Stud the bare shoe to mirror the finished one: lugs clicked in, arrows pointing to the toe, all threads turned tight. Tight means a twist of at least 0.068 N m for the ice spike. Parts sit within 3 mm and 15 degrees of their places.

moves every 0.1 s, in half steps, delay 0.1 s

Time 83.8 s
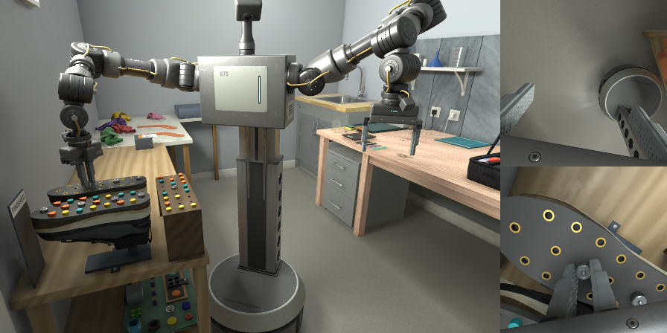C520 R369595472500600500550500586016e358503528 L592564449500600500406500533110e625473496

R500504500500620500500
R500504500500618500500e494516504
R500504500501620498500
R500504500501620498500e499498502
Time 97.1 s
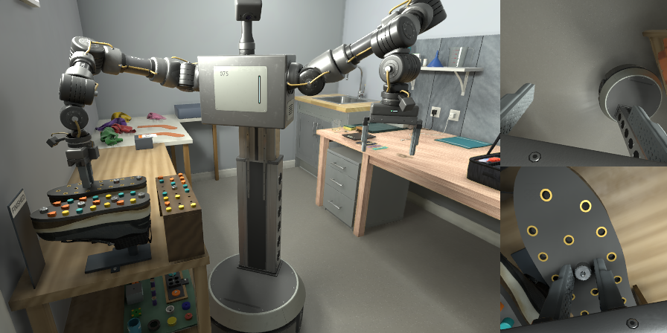C520 R369596472500600500478500598025e360499527 L592564449500600500406500533110e625473496

R500500500500516500500
R499500502500560500500
R499500502500592500500
R499500502500610500500
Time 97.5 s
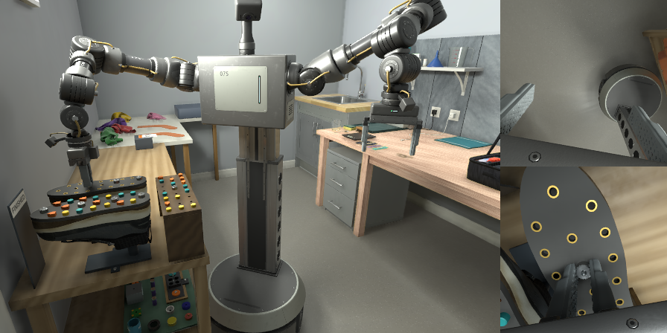C520 R369595472500600500484500599015e360499527 L592564449500600500406500533110e625473496

R499500502500614500500
R500500500500614500500
R500500500500614500500e494514504
R500500500498614499500
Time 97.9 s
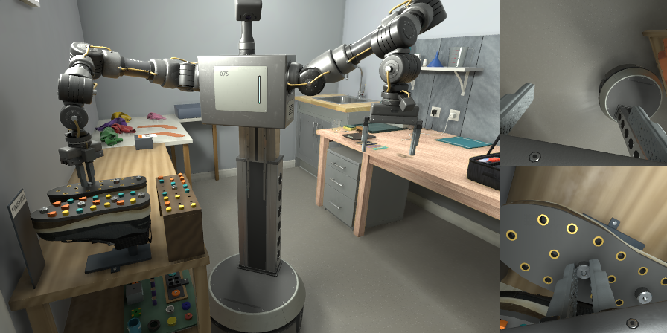C520 R369595472500600500559500581015e358503528 L592564449500600500406500533110e625473496

R500500500500614500500
R500500500500614500500e497508503
R500500500500614500500e499498502
R500500500500614500500
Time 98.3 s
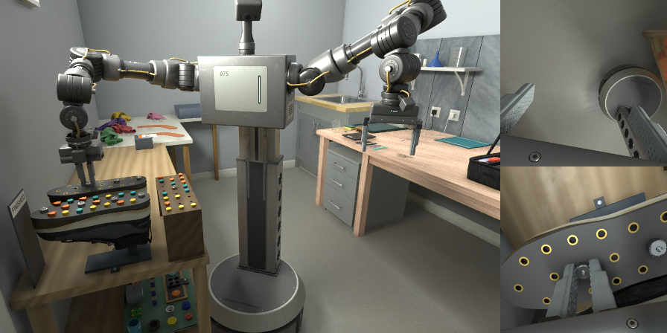C520 R369596472500600500599500514015e357506528 L592564449500600500406500533110e625473496

R500500500500614500500e499498502
R499500502500612500500
R499500502500614500500e503492499
R499500502501614498500
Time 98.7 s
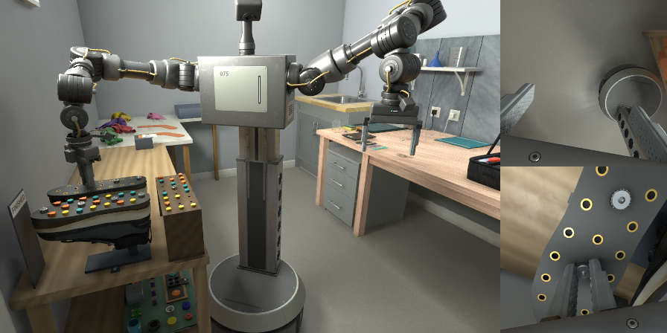C520 R370596472500600500579500439015e357506528 L592564449500600500406500533110e625473496

R499500502501614498500e500500500
R499500502500614500500e499496502
R499500502500612500500
R499500502500614500500e500500500
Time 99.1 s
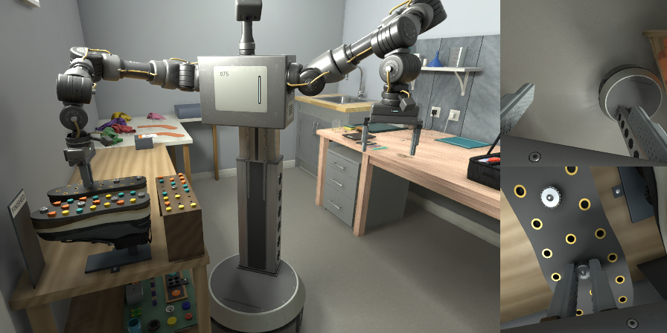C520 R370596472500600500511500401015e357506528 L592564449500600500406500533110e625473496

R499498502500614500500e498496504
R499498502500614500500
R499498502500614500500e499498502
R499498502500614500500e499496502
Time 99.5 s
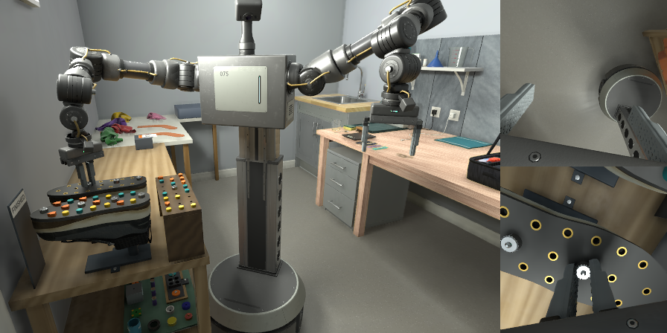C520 R370596472500600500437500423015e357506528 L592564448500600500406500533110e625473496

R499498502500614500500e499498502
R499498502500614500500e499498502
R499498502500614500500
R499498502500614500500e501502498
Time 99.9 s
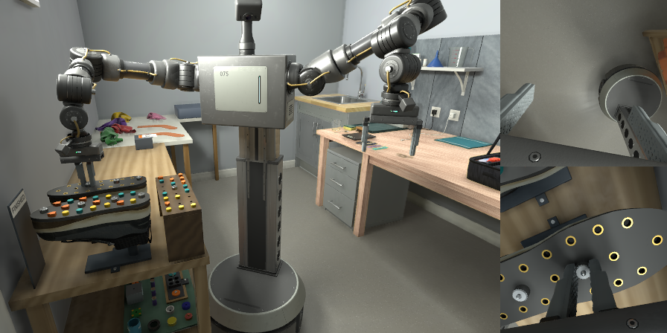C520 R369596472500600500400500492015e357506528 L592564449500600500406500533110e625473496

R499498502501610498500e503492499
R499498502500590500500
R499498502500566500500
R499498502500538500500
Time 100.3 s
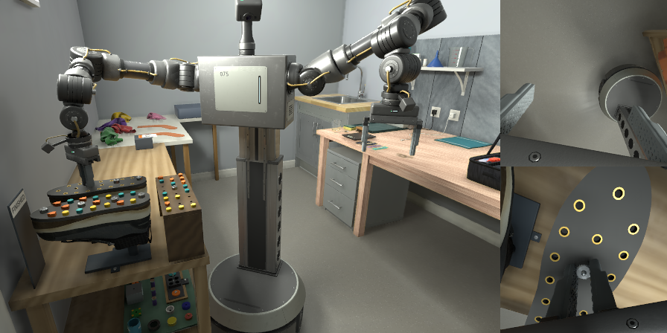C520 R369596472500600500421500561016e357506528 L592564449500600500406500533110e625473497

hold
hold
hold
R499500502500486500510
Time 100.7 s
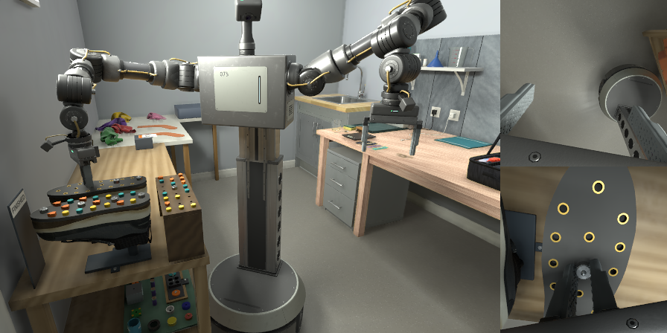C520 R369596472500600500432500574016e357507528 L592564449500600500406500533110e625473496

R499500502500468500509
R499500502500436500500
R500500500500406500500e505482498
R501500498500392500500
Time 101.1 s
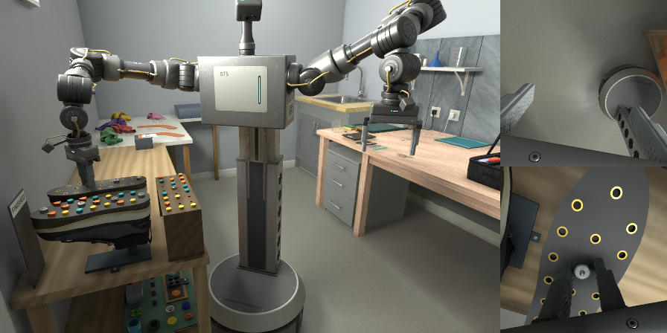C520 R369596472500600500413500549025e357506528 L592564449500600500406500533110e625473496

R503500499500390500500
R502500501500390500500e508478497
R499500502500388500500
R500498500500388500500e503492499
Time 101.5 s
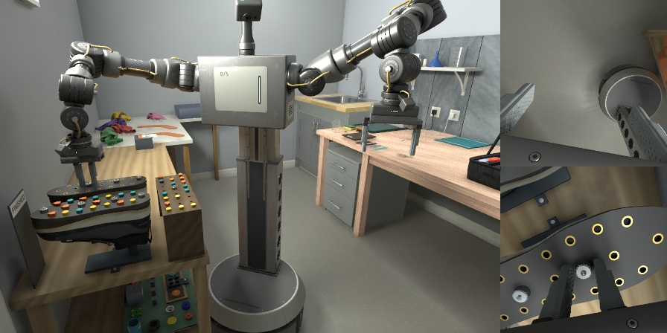C520 R369596472500600500403500474025e358502527 L592564449500600500406500533110e625473496

R500500500500388500500
R500500500500388500500e497504503
R498500499499388502500
R499500502499390502500
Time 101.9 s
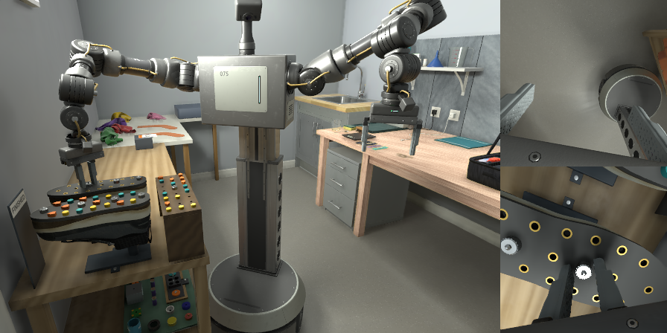C520 R370596472501600500450500413025e359501527 L592564449500600500406500533110e625473496

R500500500500390500500e499500502
R500500500500390500500
R500500500500388500500e497506503
R500498500500388500500
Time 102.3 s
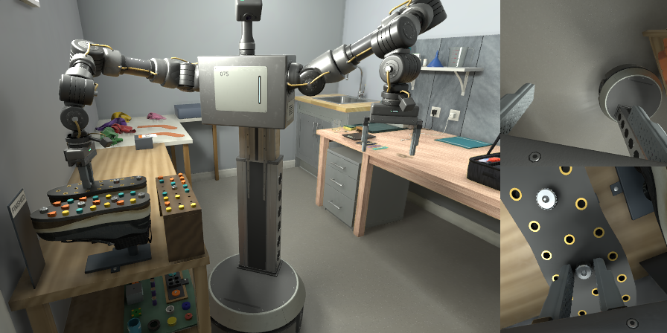C520 R369596472500600500525500403025e359501527 L592564449500600500406500533110e625473496

R499500502500388500500e497506501
R500500500499390502500
R499500502500388500500
R500498500500388500500e499500502
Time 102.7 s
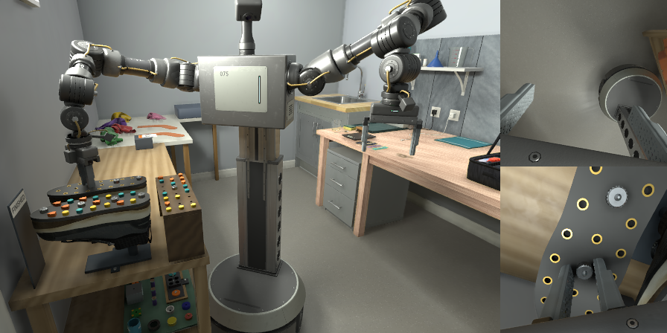C520 R369596472500600500586500449025e359501527 L592564449500600500406500533110e625473496

R500500500500388500500
R500502500500390500500e497506501
R500500500500390500500
R499500502500390500500e497504503
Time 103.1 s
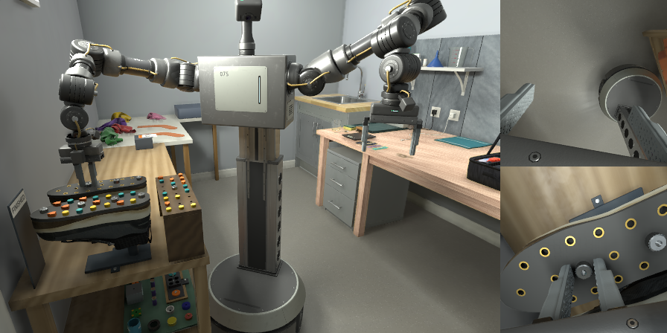C520 R369596472500600500597500525025e359501527 L592564449500600500406500533110e625473496

R500498500498388499500
R500500500500388500500e499500502
R500498500499394502500e501502498
R500500500500416500500
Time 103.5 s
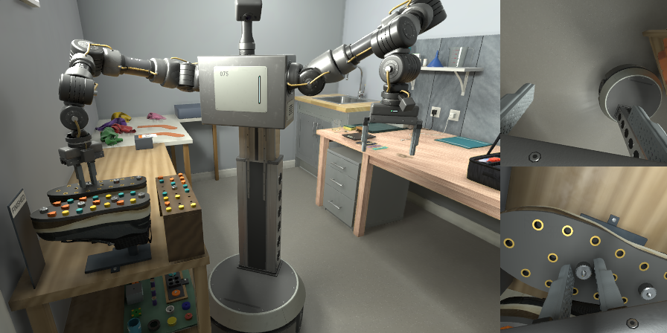C520 R369596472500600500551500586025e359501527 L592564449500600500406500533110e625473496

R500500500500444500483
R500500500500480500500
R500500500500516500500
R500500500500562500500
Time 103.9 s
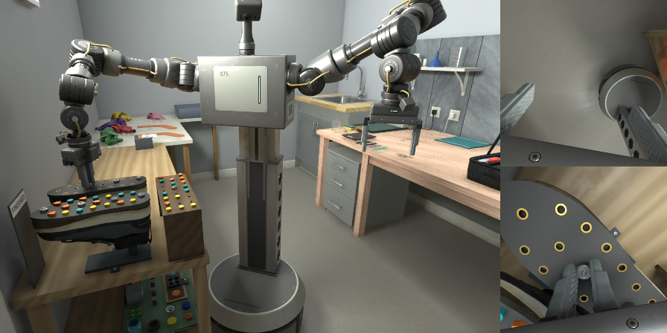C520 R369596472500600500522500598016e359501527 L592564449500600500406500533110e625473496

R500500500500598500500
R500500500500616500500
R500500500500620500500
R500500500500618500500
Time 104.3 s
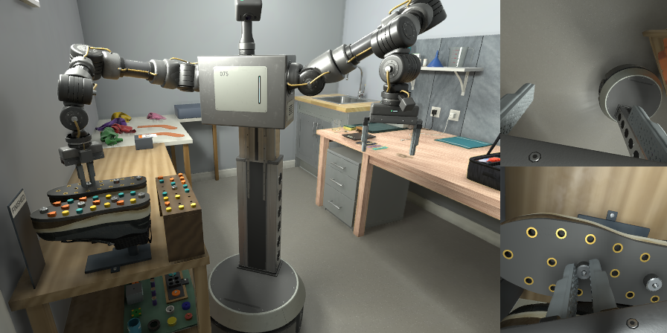C520 R369596472500600500578500563015e358504528 L592564449500600500406500533110e625473496

R500500500498618499500e496504505
R500500500498620499500
R499500502500620500500e499496502
R499500502501622498500e503494497
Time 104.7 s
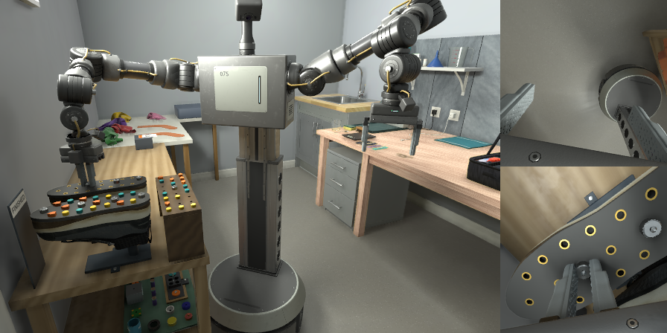C520 R369596472500600499599500485016e357506528 L592564449500600500406500533110e625473496

R500500500501622498500
R500500500500620500500e500500500
R500500500500620500500
R500500500501620498500e500498500
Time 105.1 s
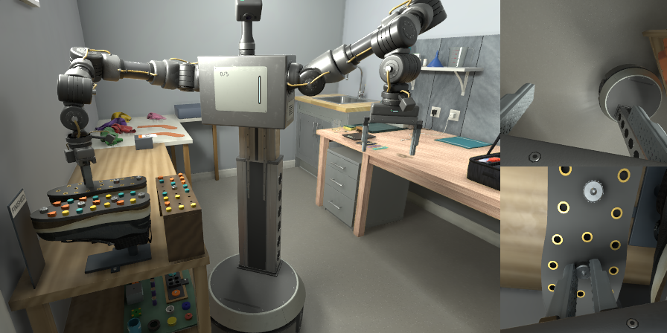C520 R370596472500600500563500422016e357506528 L592564449500600500406500533110e625473497

R499500502501622498500e499498502
R499500502500622500500e499498502
R499500502500620500500e499498502
R499500502500620500500
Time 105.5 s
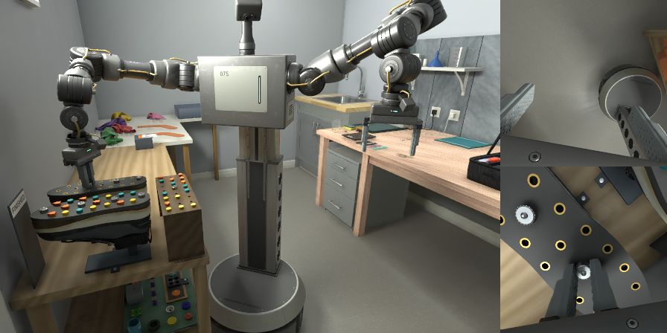C520 R370596472500600500475500403016e357506528 L592564449500600500406500533110e625473496

R499500502500620500500e500500500
R499500502500622500500e499498502
R500500500500622500500e499498502
R500500500500622500500e499498502
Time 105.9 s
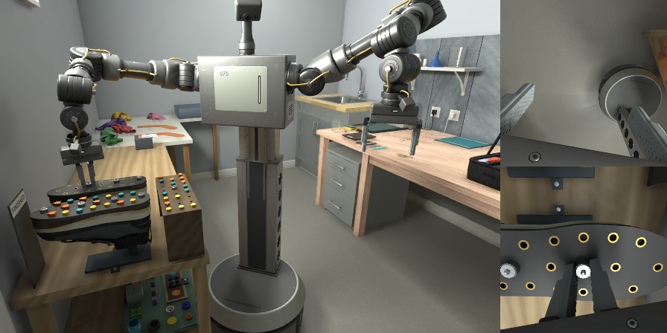C520 R369596472500600500411500453016e357506528 L592564449500600500406500533110e625473496

R500500500500622500500
R500500500500622500500e499498502
R500500500500616500500e499498502
R500500500500592500500
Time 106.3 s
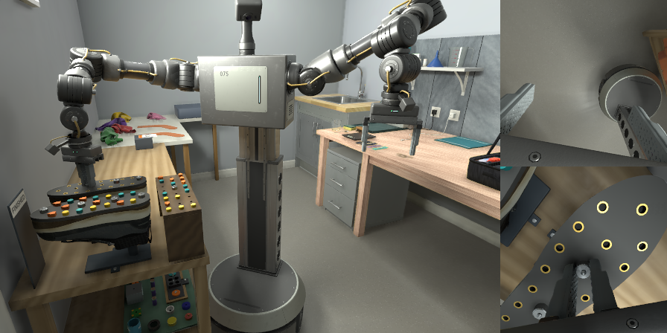C520 R370596472500600500406500535016e357506528 L592564449500600500406500533110e625473496

R498500499500566500500
R498500499498542499500
R499500502500526500500
R499500502
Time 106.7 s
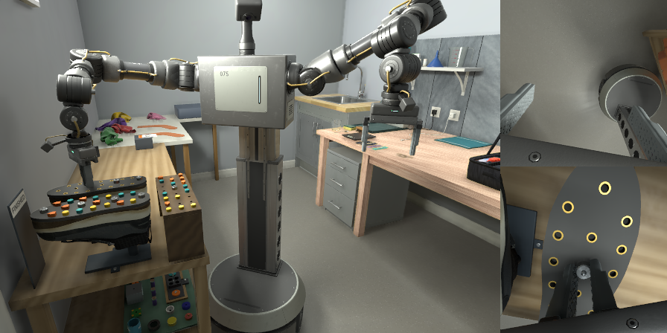C520 R369596472500600500429500570016e357507528 L592564449500600500406500533110e625473496

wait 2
R499500502500500500510
R499502502500500500509
R499500502
R500498500
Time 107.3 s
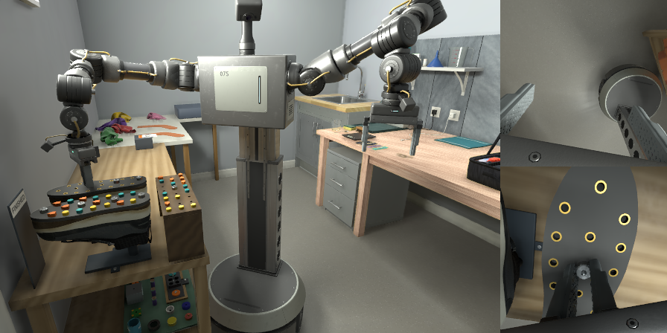C520 R369596472500600500431500572021e356508528 L592564449500600500406500533110e625473496

R500488500
R500480500
R502474501e499480506
R508476501500496500500e504478502
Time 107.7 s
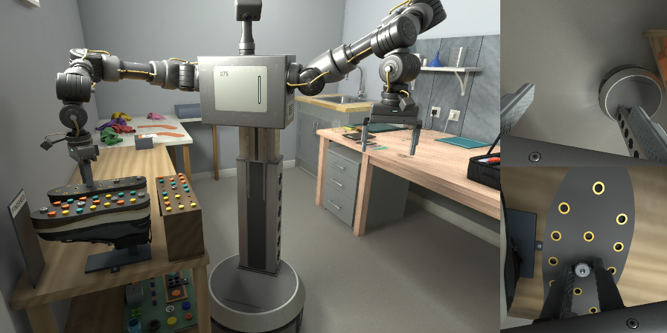C520 R369594472500600500431500572024e356507529 L592564449500600500406500533110e625473496

R525484502500478500500
R550494506500458500500
R579498510500434500500
R601498513500416500500
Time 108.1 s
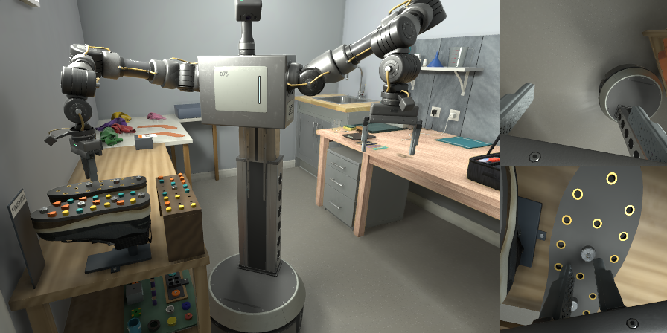C520 R374591473500600500421500562024e357503528 L592564449500600500406500533110e625473496

R614498514500406500500e529482469
R617500515500402500500e539478460
R617504515500400500500
R616508515500402500500
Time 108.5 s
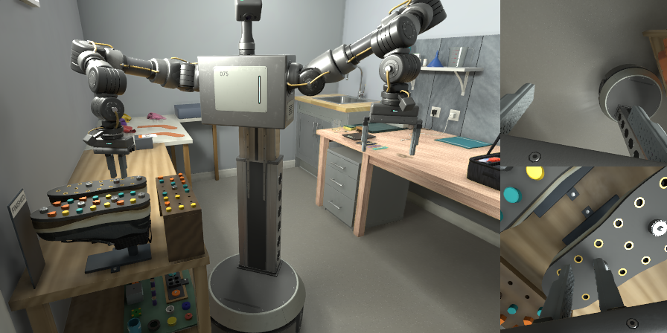C520 R396591476500600499400500503024e363500522 L592564449500600500406500533110e625473496

R616514515500402500500
R613520516501404498500
R609524514501410498500e567506444
R597524513500420500500e570500449
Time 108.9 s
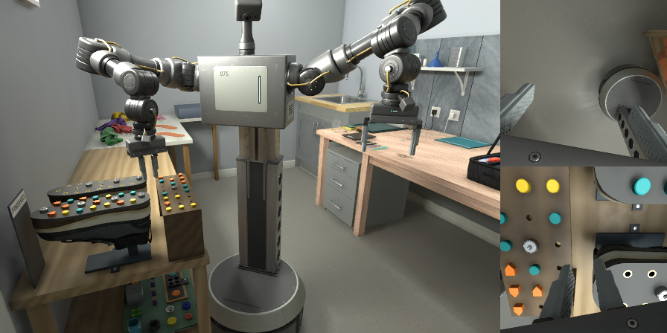C520 R420593479500600499422500438024e374500511 L592564449500600500406500533110e625473496

R568518509500444500500e552502464
R536512507500468500500
hold
hold
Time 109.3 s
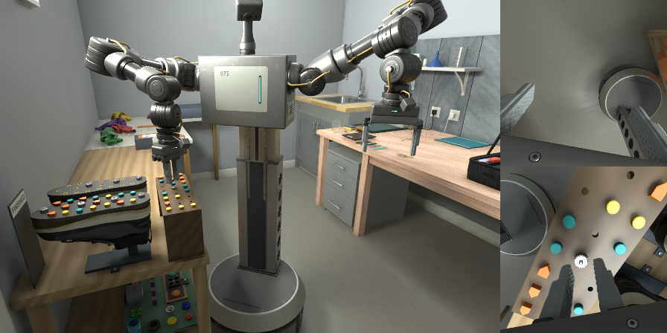C520 R435597481500600500454500411024e385500503 L592564449500600500406500533110e625473496

R498500499
hold
hold
hold
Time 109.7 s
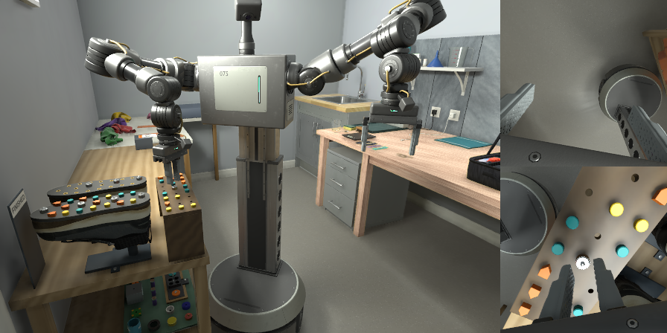C520 R435597481500600499455500410024e385501503 L592564449500600500406500533110e625473496

hold
hold
hold
hold
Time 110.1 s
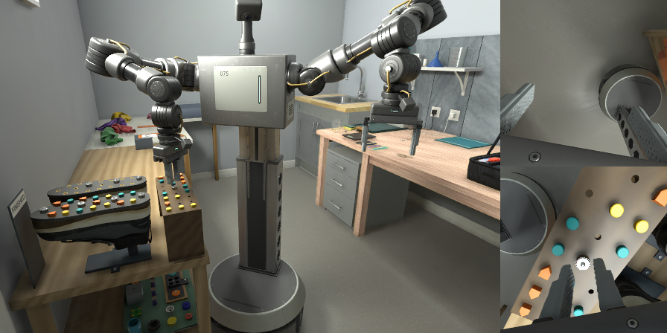C520 R435597481500600499455500411024e385501503 L592564449500600500406500533110e625473496

R500502500
hold
hold
R499510502
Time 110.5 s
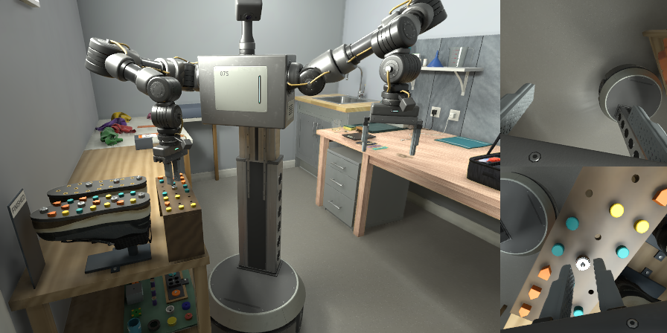C520 R435598481500600499455500411024e385501503 L592564449500600500406500533110e625473496

R499520502500498500500
R500526500
R500522500
R500516500
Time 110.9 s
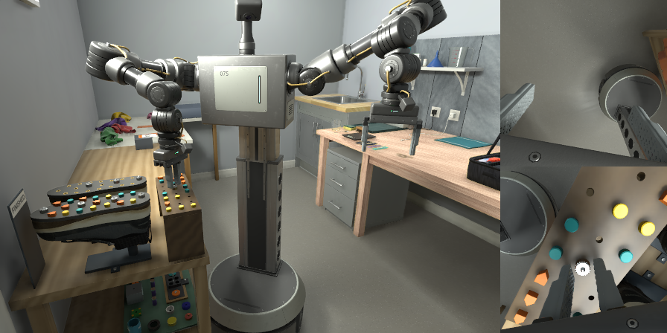C520 R435602481500600500456500410024e385503503 L592564449500600500406500533110e625473496

R500508500500500500476
R500504500
hold
hold
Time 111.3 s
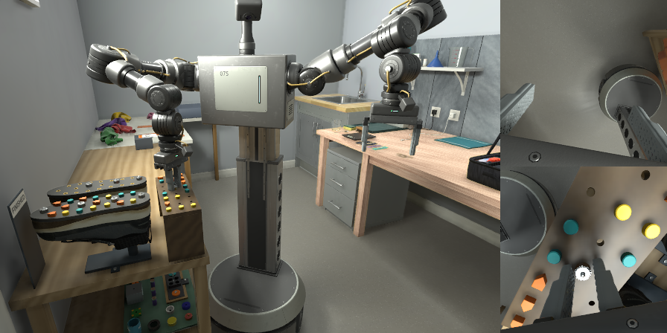C520 R435603481500600500456500410017e385505502 L592564449500600500406500533110e625473496

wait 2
R498498499
R497488501
R492472499
R472450495499496502500
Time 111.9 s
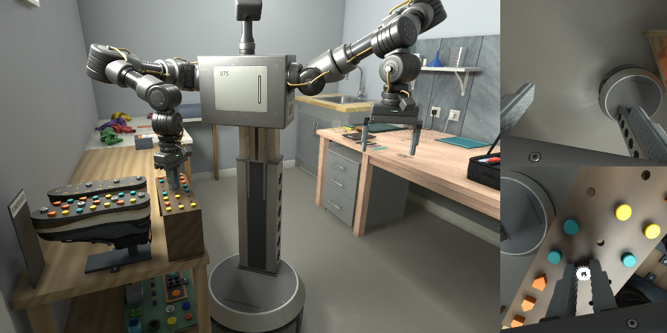C520 R435603481501600500456500410016e385505502 L592564449500600500406500533110e625473496

R446436490500490500500
R412444486500486500500
R386462482500482500500e437466560
R372482478500480500500
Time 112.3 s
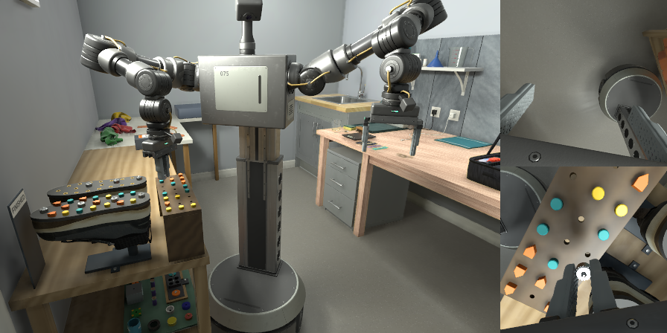C520 R425592479500600499461500408015e378497509 L592564449500600500406500533110e625473496

R371494475500478500500
R371500475500478500500
R371502475499478502500
R371502477499478502500
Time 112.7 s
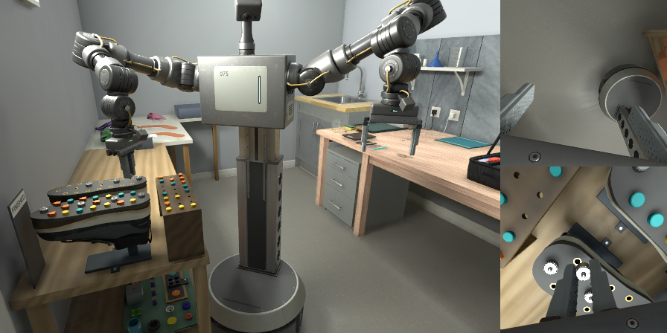C520 R399590474501600500475500403015e366495520 L592564449500600500406500533110e625473496

R371502477499478502500e482500521
R371500475499478502500e488504512
R372500474499478502500e492516503
R381502478499480502500e499520493
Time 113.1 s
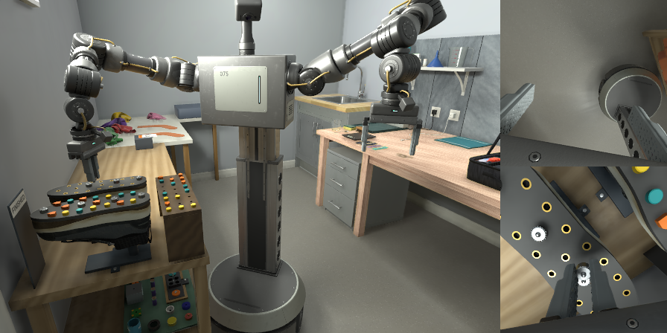C520 R372590469501600500490500400015e362496525 L592564449500600500406500533110e625473497

R395502481499482502500e504522486
R426500486499486502500e504524486
R460500492499492502500
R486500496
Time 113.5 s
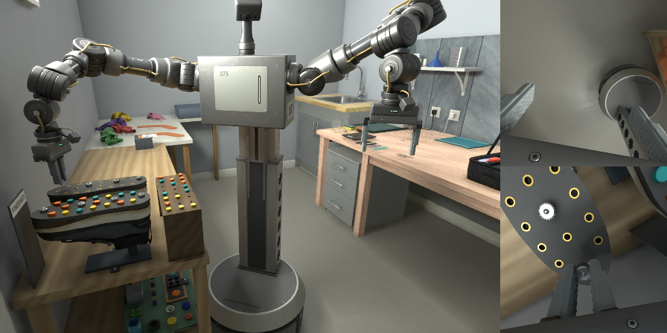C520 R351590465501600500503500400015e362501523 L592564449500600500406500533110e625473496

hold
hold
hold
hold
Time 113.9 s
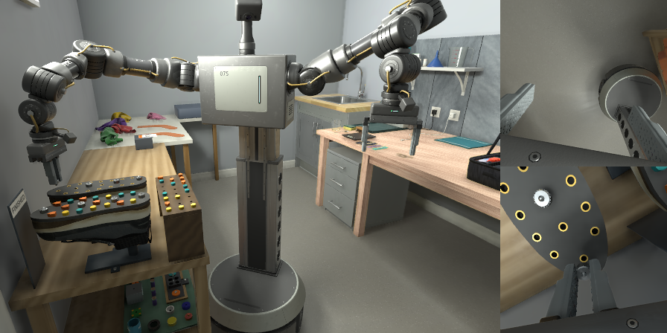C520 R349590465500600500504500400015e362502523 L592564449500600500406500533110e625473496

R502510501500506500500
R503518499500512500500
R502522501500516500500
R500518500500514500500
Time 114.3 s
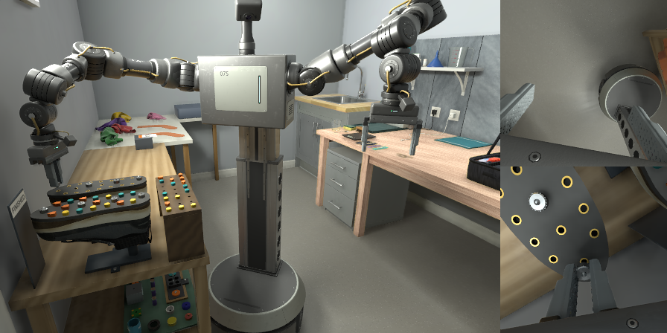C520 R350592465500600500499500400015e362503523 L592564449500600500406500533110e625473496

R500514500500510500500
R500510500
R500506500
hold
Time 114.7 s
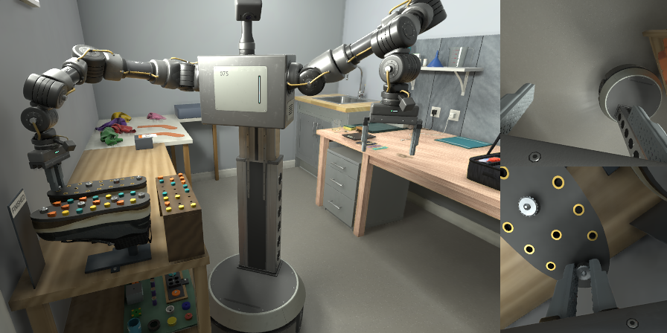C520 R350595465500600500493500400015e361505522 L592564449500600500406500533110e625473496

hold
R500504500500516500500
R497504501500534500500
R497504501500564500500
R497504501500590500500
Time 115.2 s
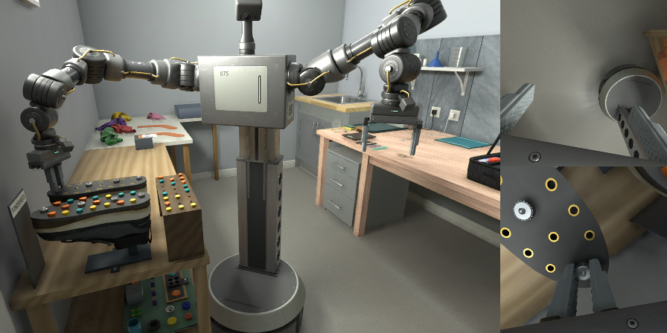C520 R349595465500600500482500402015e362506522 L592564449500600500406500533110e625473496

R497504501500606500500
R497504501500610500500e497512501
R499504502500608500500e500502500
R499504502500610500500e500498500
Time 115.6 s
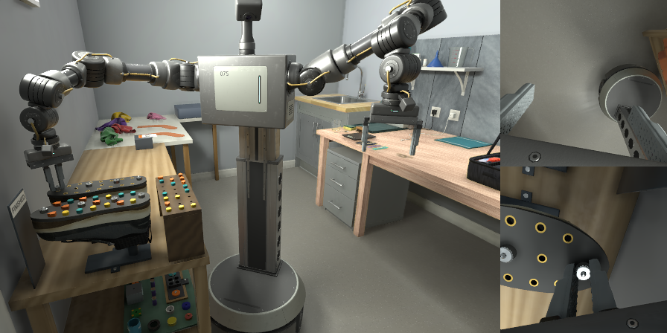C520 R349595464500600500425500434015e361510522 L592564449500600500406500533110e625473496

R499504502500608500500
R499504502500608500500e500500500
R499504502500608500500e499498502
R499504502500608500500
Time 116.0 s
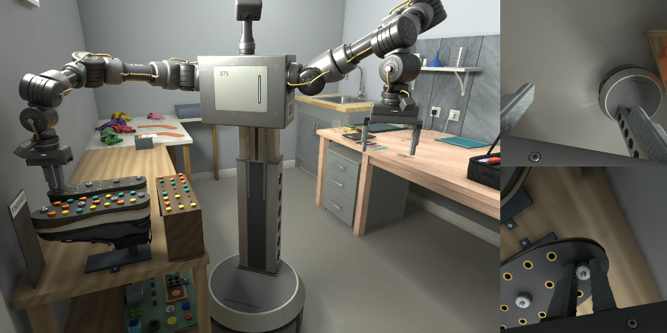C520 R349595464500600500400500504015e361510522 L592564449500600500406500533110e625473496

R499504502500610500500e501502498
R502504501501606498500
R502504501500588500500
R502504501500564500500
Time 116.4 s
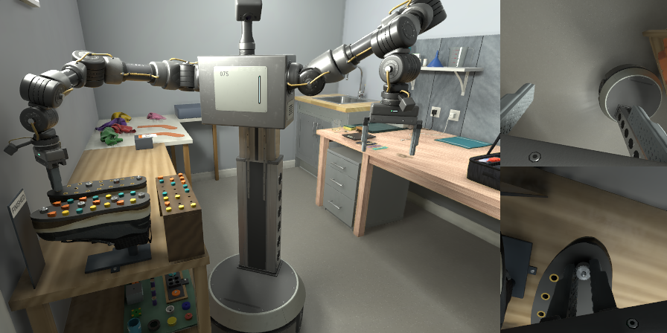C520 R349595465500600500430500571015e361510522 L592564449500600500406500533110e625473496

R502504501501536498500e500500500
hold
hold
hold
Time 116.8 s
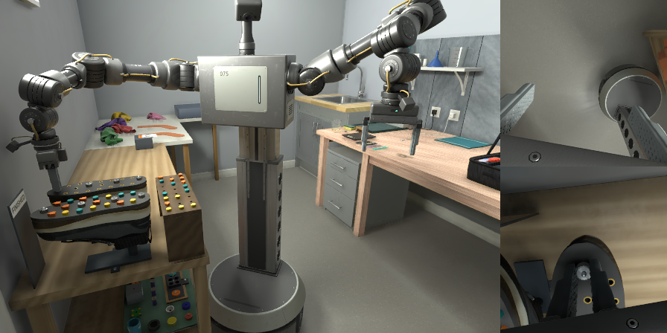C520 R349595465500600500454500589015e361510522 L592564449500600500406500533110e625473496

hold
R502502501500486500510
R502500501500468500500
R502500501500434500500
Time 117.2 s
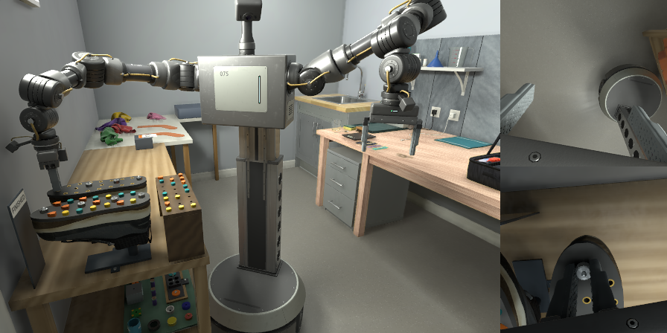C520 R349595465500600500449500586015e361510522 L592564449500600500406500533110e625473496

R500500500500404500500
R500498500500388500500
R500500500500386500500e504480500
R500500500500386500500
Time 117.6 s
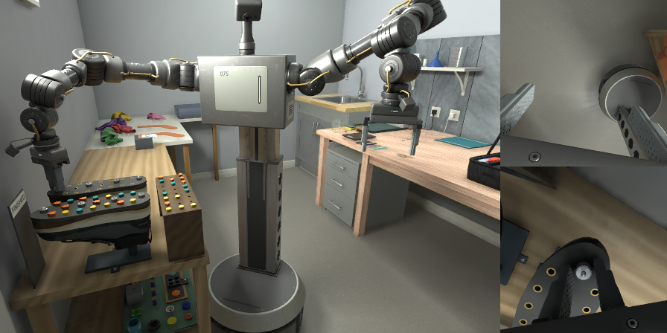C520 R349595465500600500407500537025e361508522 L592564449500600500406500533110e625473496

R500500500500386500500
R500498500500384500500e500498500
R499500502500384500500
R499500502500386500500e500500500
